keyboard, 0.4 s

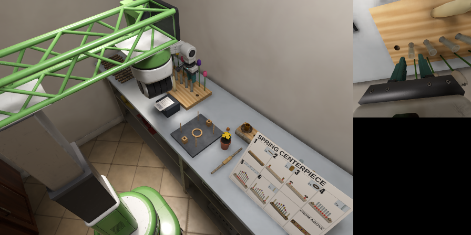R 32 920 1114, 7 100 6, -61 0 79, 33. Base. Camera 1057, -6 76 65, 100 8 0

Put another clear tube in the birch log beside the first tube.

> a1 f15 s1
